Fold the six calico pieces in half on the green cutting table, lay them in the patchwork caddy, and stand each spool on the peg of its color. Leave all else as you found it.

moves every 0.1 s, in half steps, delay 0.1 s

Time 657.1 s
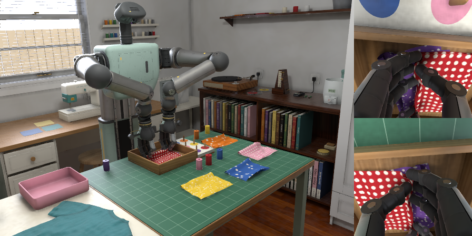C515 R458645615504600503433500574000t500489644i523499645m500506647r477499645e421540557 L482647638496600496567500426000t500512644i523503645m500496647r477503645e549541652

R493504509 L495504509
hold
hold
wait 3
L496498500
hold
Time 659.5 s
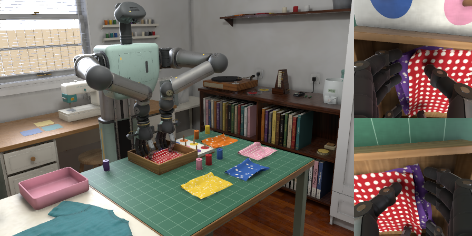C515 R457645617504600503433500574034t500473645i523524646m500525646r477525646e422541558 L480647640496600496567500426034t500527645i523475647m500475647r477475647e548541651

R500484500 L500484500
R500476498498500500500e502476502 L502476500502500498500
R500472498e506470501 L502472500
R500468498498500502500e506470503 L500466500502500498500
R500464500498500504500 L500464502502500498500
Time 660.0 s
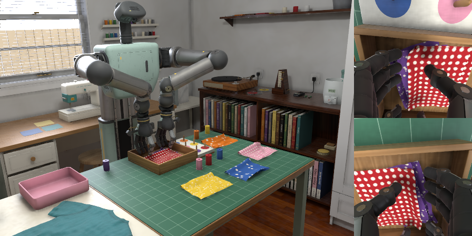C515 R457639616503600502433500574034t500473645i523524646m500525646r477525646e423535558 L481640640497600497567500426034t500527645i523475647m500475647r477475647e547536651

R500460500496500502500 L500460502502500498500
R498460500496500502500 L500460504504500498500
R498466502 L500466504504500496500
R498474502498500502500 L498476502
R498486500498500502500 L498486500
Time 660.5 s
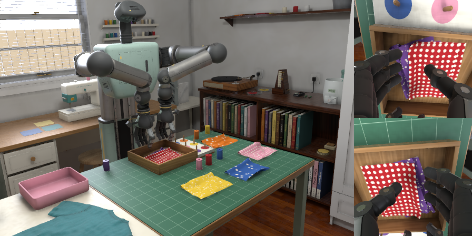C515 R456630616500600500433500574034t500473645i523524646m500525646r477525646e424528559 L481631640500600499567500426034t500527645i523475647m500475647r477475647e546528650

hold
hold
hold
R505498493t500502500i500499500m500499500r500499500 L505498493t500498500i500502500m500502500r500502500
R514496482t500504500i500497500m500496500r500496500 L516496482t500499500i500501500m500501500r500501500
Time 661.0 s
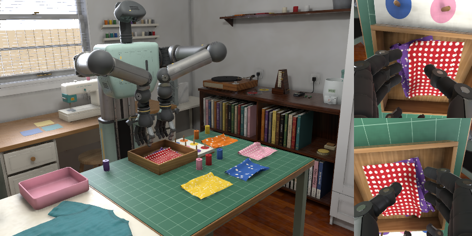C515 R457630615500600500432500574034t500473645i523524646m500525646r477525646e424527559 L482631639500600500567500426034t500527645i523475647m500475647r477475647e546528650

R525494469t500504499i500499500m500499500r500499500 L526494469t500496499i500502500m500502500r500502500
R533492460t500501500i500499500 L533492458t500499500e517484522
R540492449t500501500m500501500 L540490449
R544492442t500503499i500498500m500498500r500498500 L546492442t500496499i500502499m500502499r500502499
R543494440t500501500i500499500m500499500r500499500e492488499 L545492440t500499500i500501500m500501500r500501500
